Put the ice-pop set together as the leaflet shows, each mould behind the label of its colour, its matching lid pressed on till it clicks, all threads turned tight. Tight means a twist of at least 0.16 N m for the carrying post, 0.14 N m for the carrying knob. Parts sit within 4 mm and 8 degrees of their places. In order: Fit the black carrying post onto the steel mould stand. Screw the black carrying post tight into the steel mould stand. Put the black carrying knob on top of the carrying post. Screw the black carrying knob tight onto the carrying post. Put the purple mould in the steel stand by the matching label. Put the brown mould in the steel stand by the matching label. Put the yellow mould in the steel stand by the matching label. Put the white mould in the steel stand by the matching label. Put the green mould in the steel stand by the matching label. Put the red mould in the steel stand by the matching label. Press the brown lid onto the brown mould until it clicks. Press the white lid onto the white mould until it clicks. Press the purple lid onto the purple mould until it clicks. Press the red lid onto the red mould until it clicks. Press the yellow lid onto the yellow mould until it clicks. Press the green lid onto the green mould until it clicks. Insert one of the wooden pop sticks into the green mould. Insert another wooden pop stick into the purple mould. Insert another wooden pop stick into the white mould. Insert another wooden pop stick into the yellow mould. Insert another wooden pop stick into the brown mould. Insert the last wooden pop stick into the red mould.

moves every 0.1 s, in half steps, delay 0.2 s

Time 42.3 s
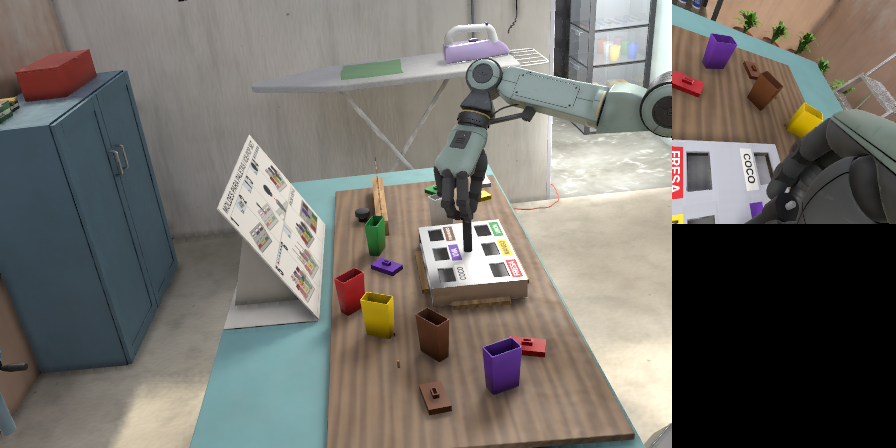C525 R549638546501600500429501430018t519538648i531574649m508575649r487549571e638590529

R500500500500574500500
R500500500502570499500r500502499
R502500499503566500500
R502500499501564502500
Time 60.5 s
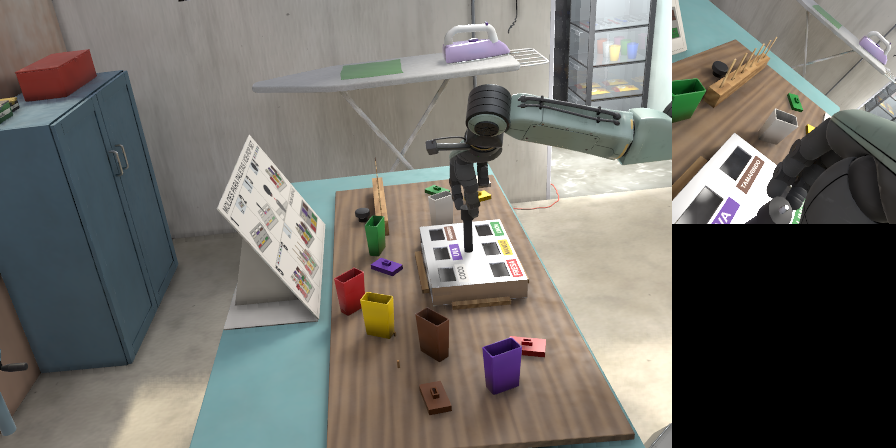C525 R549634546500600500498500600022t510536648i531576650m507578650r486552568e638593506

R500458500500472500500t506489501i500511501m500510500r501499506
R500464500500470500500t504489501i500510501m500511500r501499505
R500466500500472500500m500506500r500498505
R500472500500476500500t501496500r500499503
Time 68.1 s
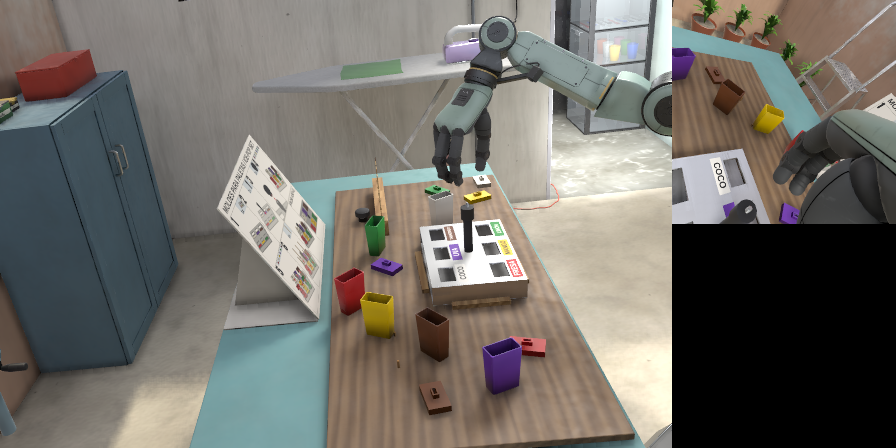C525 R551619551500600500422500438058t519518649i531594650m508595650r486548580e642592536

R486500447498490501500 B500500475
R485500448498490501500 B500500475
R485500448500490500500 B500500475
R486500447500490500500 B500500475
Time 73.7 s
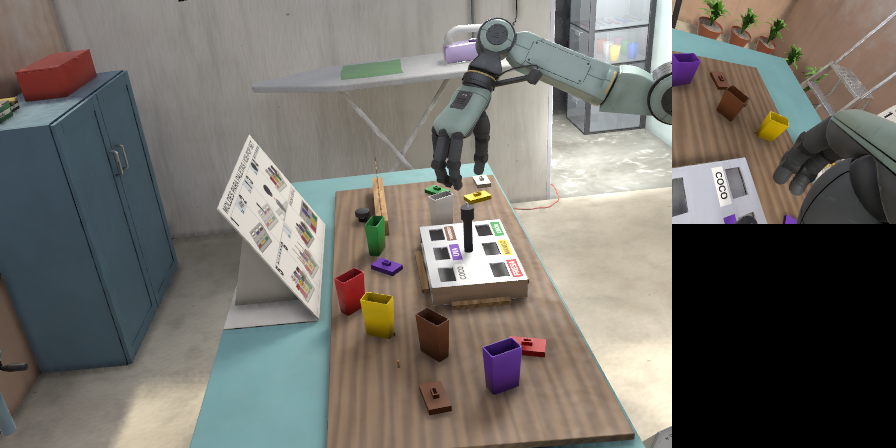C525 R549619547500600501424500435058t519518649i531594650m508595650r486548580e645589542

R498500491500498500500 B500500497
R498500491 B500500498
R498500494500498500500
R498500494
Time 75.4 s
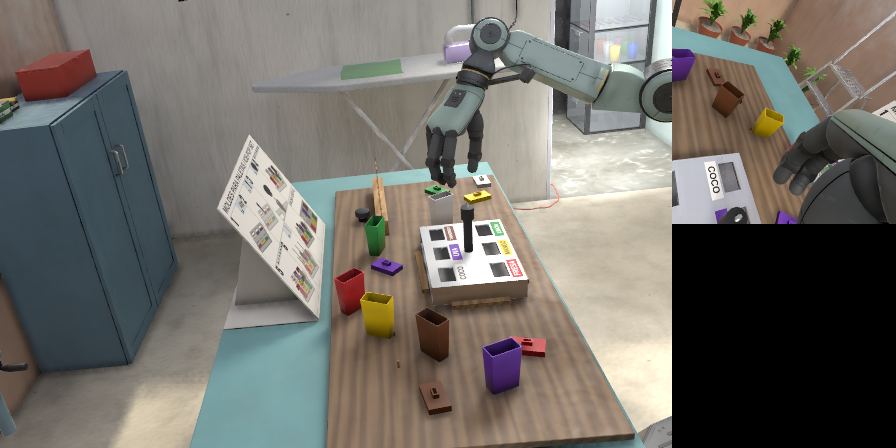C525 R546619552500600500424500434058t519518649i531594650m508595650r486548580e642589550

B555500500
B558500500
B560500499
B560500499
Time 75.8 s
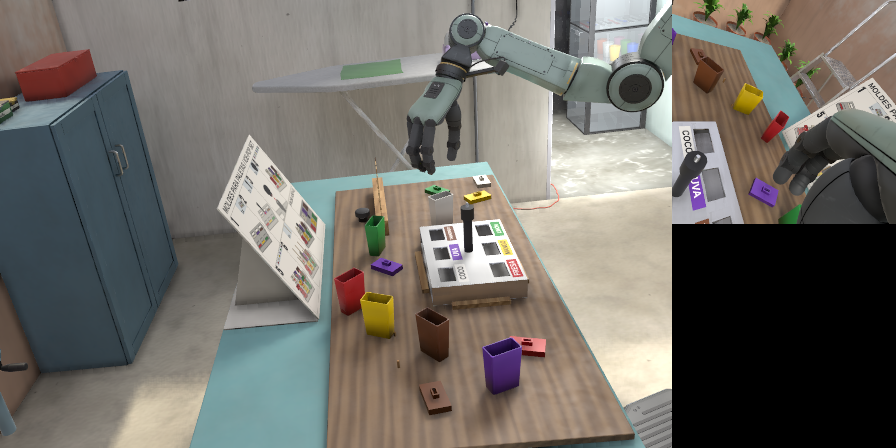C525 R538619573500600500424500435058t519518649i531594650m508595650r486548580e635589570

B558500499
B554500500
B550500500
B544500500
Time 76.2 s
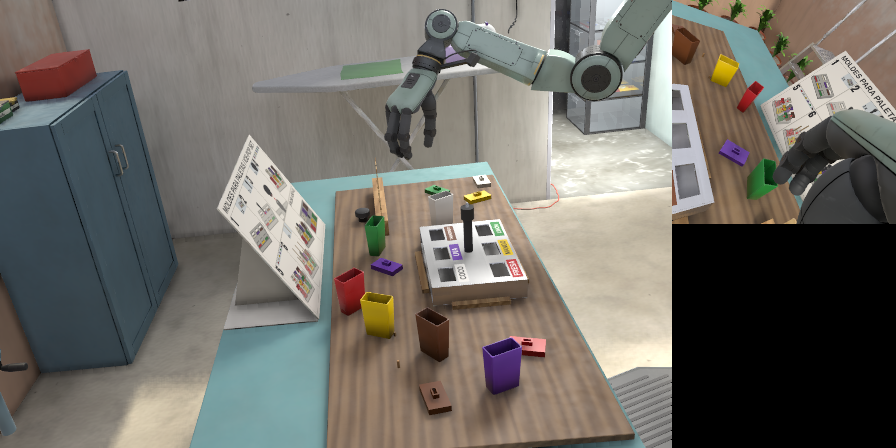C525 R529619598500600500424500435058t519518649i531594650m508595650r486548580e626589595

B537500500
B528500500
B519500500
B510500500
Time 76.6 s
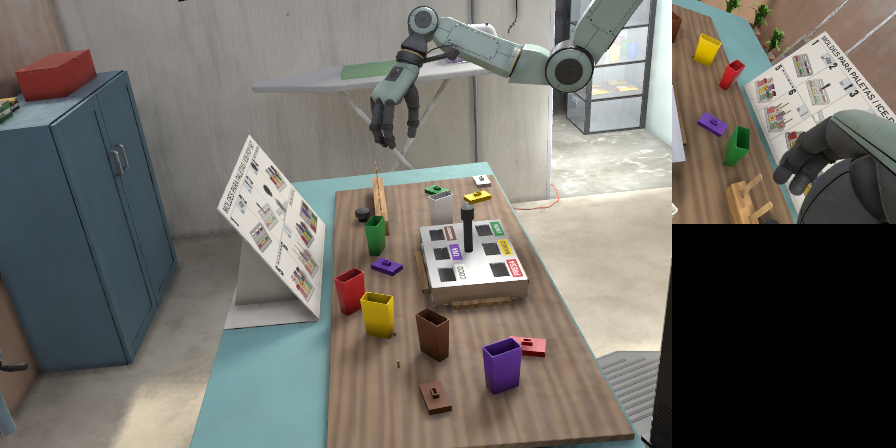C525 R522619617500600500424500435058t519518649i531594650m508595650r486548580e619589613

hold
hold
hold
hold
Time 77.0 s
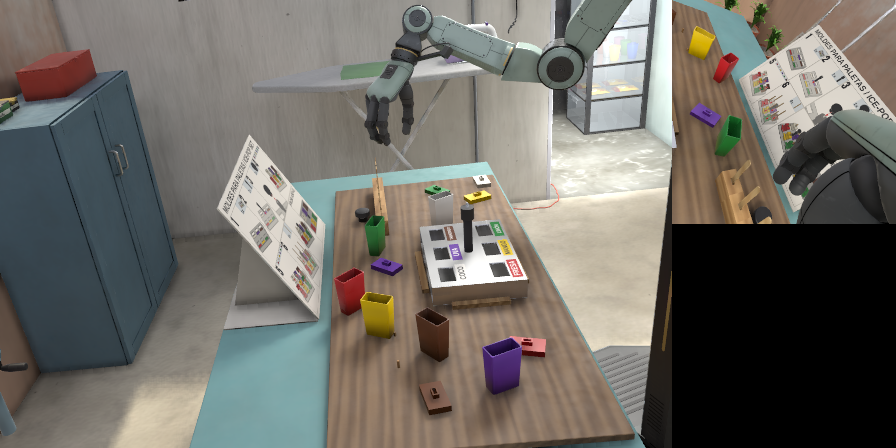C525 R520619622500600500424500435058t519518649i531594650m508595650r486548580e617589618

hold
hold
hold
hold
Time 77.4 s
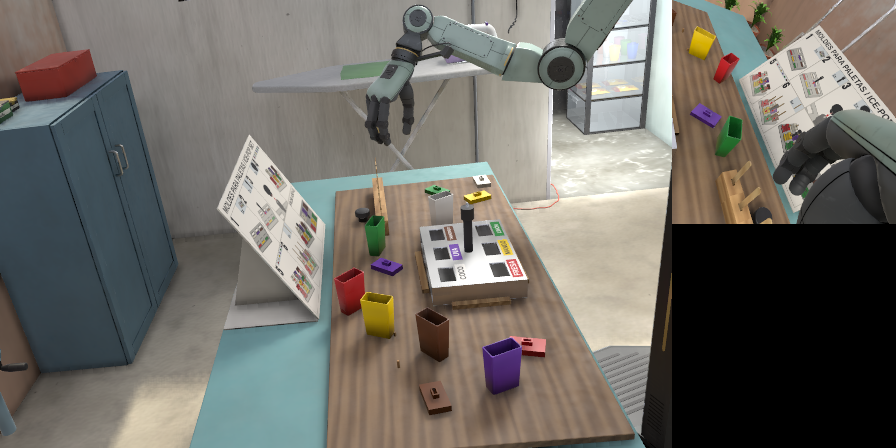C525 R520619621500600500424500435058t519518649i531594650m508595650r486548580e617589618

R501500502
R501500504 B500500501
R501500504 B500500502
R501500504 B500500504
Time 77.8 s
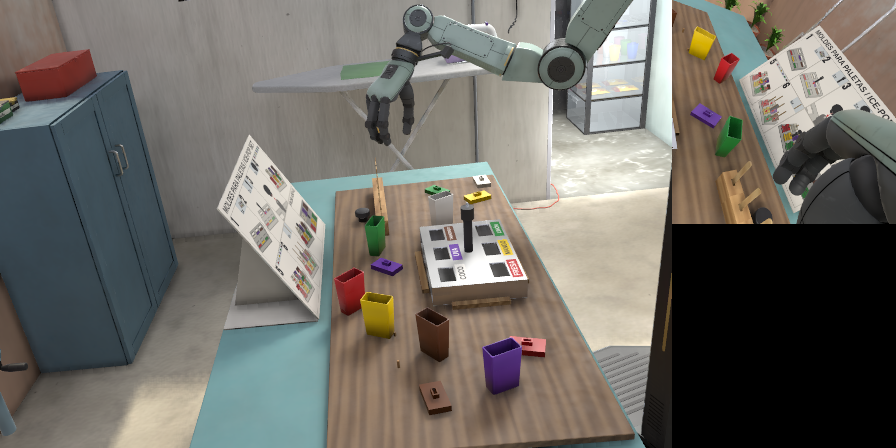C525 R520619621500600500424500435058t519518649i531594650m508595650r486548580e617589618

R501500504500502500500 B500500506
R502500506 B500500507
R503500510500502500500 B500500507
R503500513500502500500 B500500508
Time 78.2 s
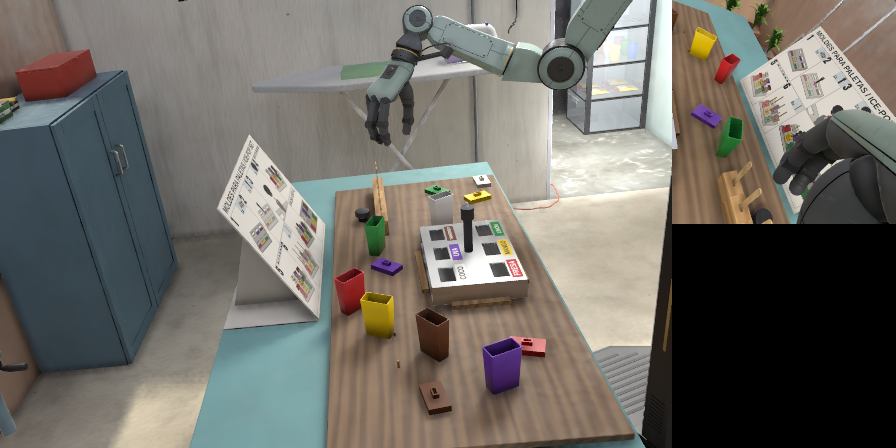C525 R520619621500600500425500434058t519518649i531594650m508595650r486548580e617589618

R504500515500504500500 B500500509
R505500516 B500500510
R505500519500502500500 B500500512
R506500521500504500500 B500500513
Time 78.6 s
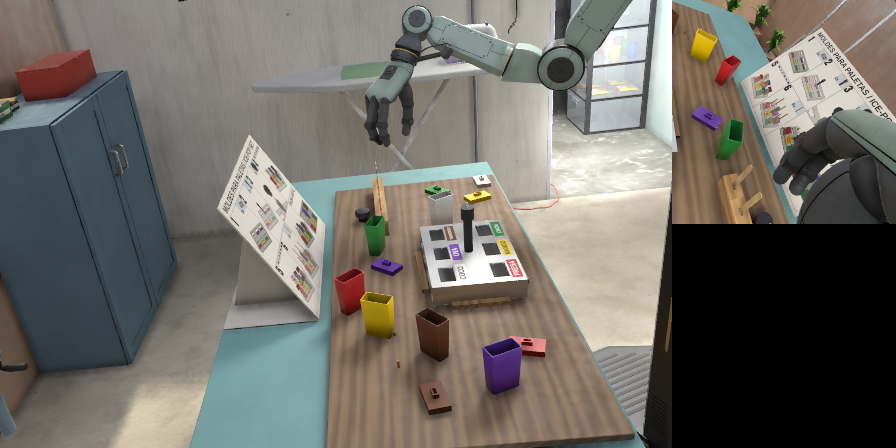C525 R520619620500600500425500434058t519518649i531594650m508595650r486548580e616589617

R506500523500506500500 B500500513
R507500525500506500500 B500500514
R507500528500504500500 B500500516
R508500529500504500500 B500500517
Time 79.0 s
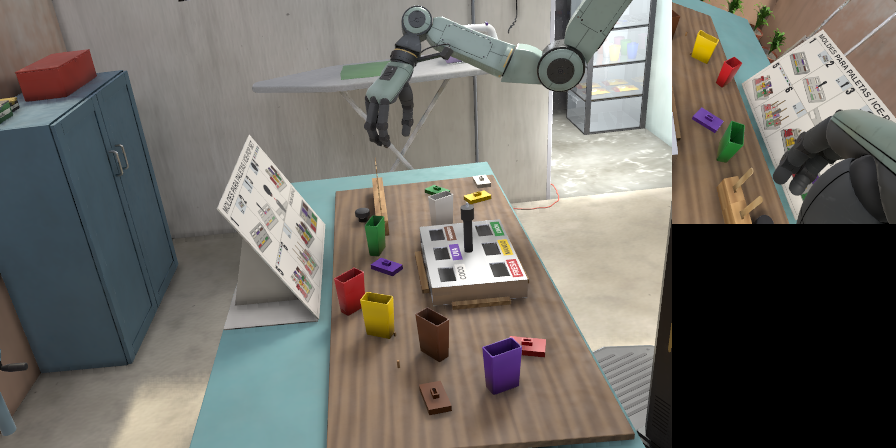C525 R520619618500600500425500434058t519518649i531594650m508595650r486548580e616590617

R507500532502506499500 B500500517
R509500534502506499500 B500500518
R508500537500508500500 B500500519
R510500538500508500500 B500500519
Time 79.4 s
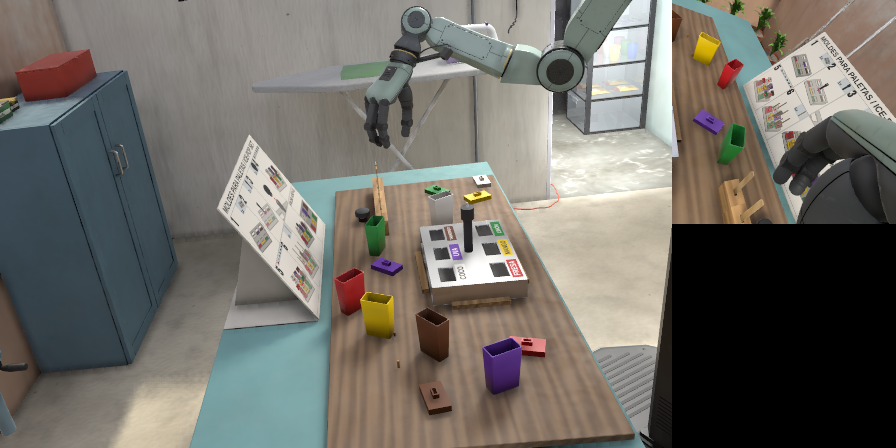C525 R519619617500600500426500433058t519518649i531594650m508595650r486548580e616590616

R511500540500506500500 B500500520
R511500540500506500500 B500500521
R509500541500508500500 B500500522
R509498544500510500500 B500500522
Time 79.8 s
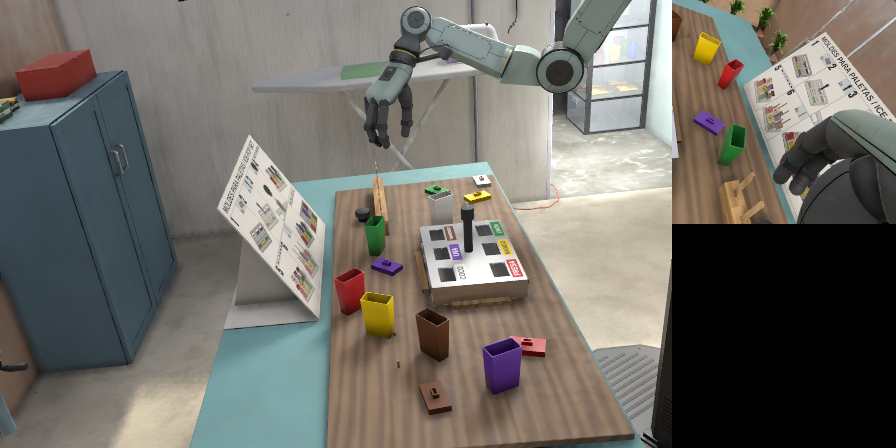C525 R519619617500600500426500432058t519518649i531594650m508595650r486548580e615590615

R510498545502510499500 B500500523
R511500547502508499500 B500500523
R511500547500508500500 B500500523
R513500549500508500500 B500500524
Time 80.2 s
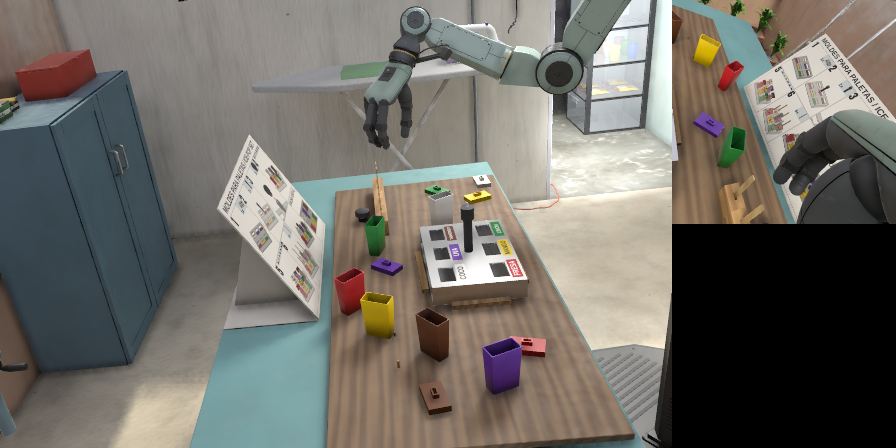C525 R519619616500600500426500432058t519518649i531594650m508595650r486548580e615591614

R511500550500510500500 B500500524
R511500550500510500500 B500500524
R514500550502510499500 B500500525
R512500551502510499500 B500500525
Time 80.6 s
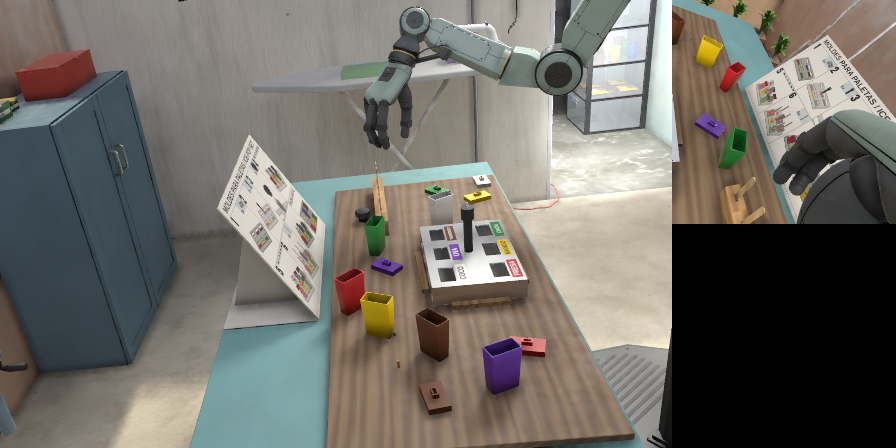C525 R519619615500600499427499432058t519518649i531594650m508595650r486548580e614591613

R512502551500510500500 B500500525
R514500553500508500500 B500500525
R514500553502508499500 B500500525
R511500553503510500500 B500500524
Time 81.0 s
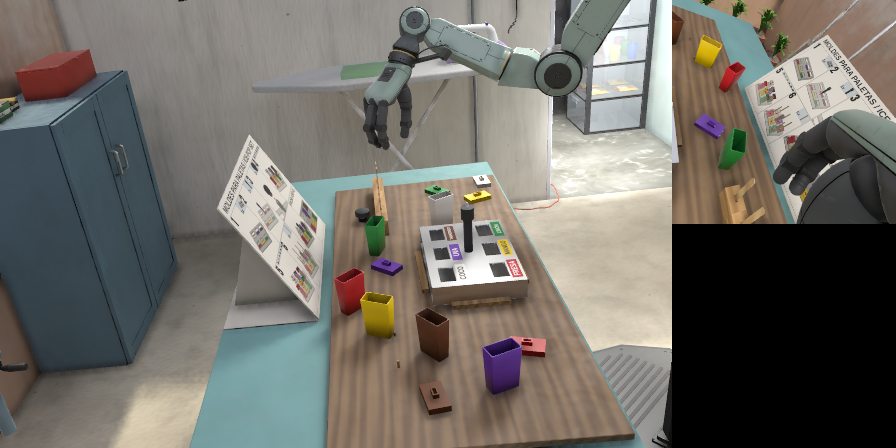C525 R519619615500600499427500432058t519518649i531594650m508595650r486548580e614591613

R511500553501510502500 B500500524
R514500553500510500500 B500500524
R512500551500510500500 B500500524
R511500550500510500500 B500500524
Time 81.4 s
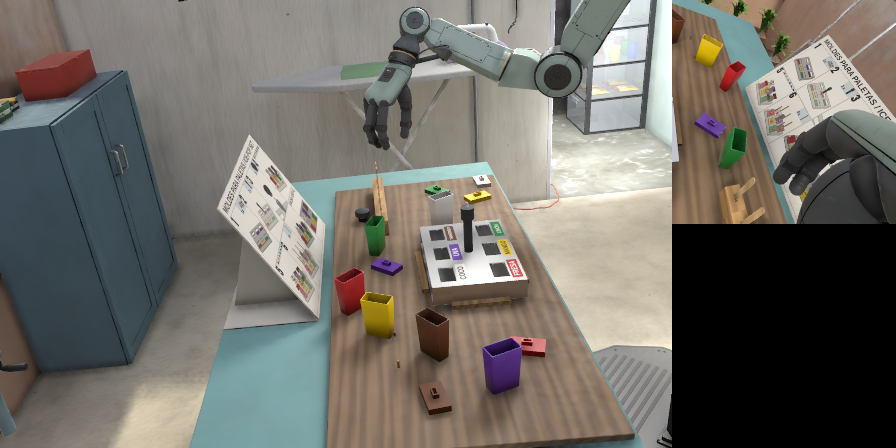C525 R519619615499600500427499431058t519518649i531594650m508595650r486548580e613592612

R511500550502510499500 B500500524
R512500551502510499500 B500500523
R511500550500508500500 B500500522
R511500550500508500500 B500500522
